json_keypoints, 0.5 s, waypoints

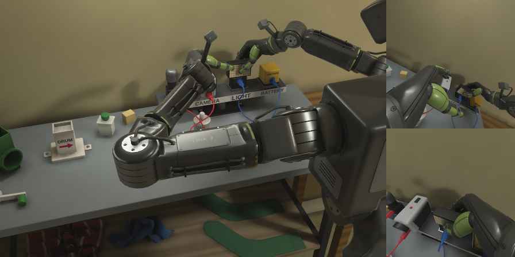R 643 101 153, -1 59 -81, 100 1 -1, 22, tips 16 27 124, 19 64 125, 3 64 125, -13 63 121, -28 60 109. L 491 240 280, 45 -79 -42, -87 -49 0, 92, tips 15 7 124, 24 -101 126, 6 -100 125, -10 -40 66, -21 -39 60. Base. Camera -594 619 926, 76 -22 -61, -28 -96 0
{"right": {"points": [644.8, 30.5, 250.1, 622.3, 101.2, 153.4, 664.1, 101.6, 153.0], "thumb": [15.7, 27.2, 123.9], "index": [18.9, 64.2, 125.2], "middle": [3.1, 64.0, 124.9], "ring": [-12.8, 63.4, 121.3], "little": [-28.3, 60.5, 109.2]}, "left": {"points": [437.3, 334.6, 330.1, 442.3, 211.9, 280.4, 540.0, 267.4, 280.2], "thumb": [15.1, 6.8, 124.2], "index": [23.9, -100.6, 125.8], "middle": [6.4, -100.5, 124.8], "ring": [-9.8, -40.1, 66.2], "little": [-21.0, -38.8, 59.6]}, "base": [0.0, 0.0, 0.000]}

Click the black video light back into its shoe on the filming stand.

{"right": {"points": [642.8, 30.2, 213.8, 627.7, 100.9, 117.1, 654.7, 101.2, 116.8], "thumb": [20.4, 66.2, 105.8], "index": [19.6, 43.0, 116.3], "middle": [4.1, 53.2, 120.2], "ring": [-12.2, 58.2, 119.6], "little": [-26.9, 59.2, 109.1]}, "left": {"points": [435.4, 333.9, 331.1, 440.3, 211.1, 281.4, 538.3, 266.8, 281.2], "thumb": [15.0, 7.6, 124.1], "ring": [-10.1, -40.2, 65.8], "little": [-20.7, -38.7, 59.7]}, "base": [0.1, 0.0, 0.000]}
